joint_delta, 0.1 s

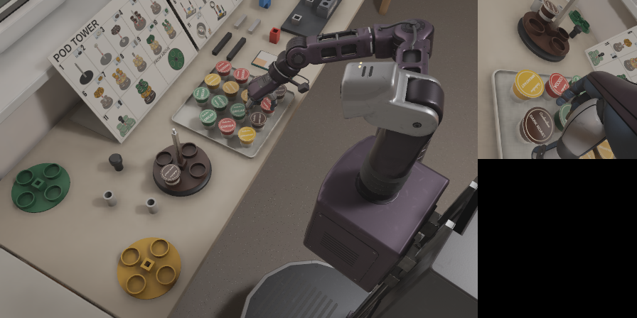R joints 84 73 -100 109 98 -41 -26, 452 -234 81, 0 0 -100, 58 82 0, 39, tips 13 3 104, 13 75 105, 5 36 62, -9 34 55, -18 33 50. Torso joints 595. Base. Camera -1 396 999, 36 -42 -83, -77 -64 0

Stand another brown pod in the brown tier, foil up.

R497498499497501503498499t500499500i500500500m500501500r500500500l501500499 B500500500
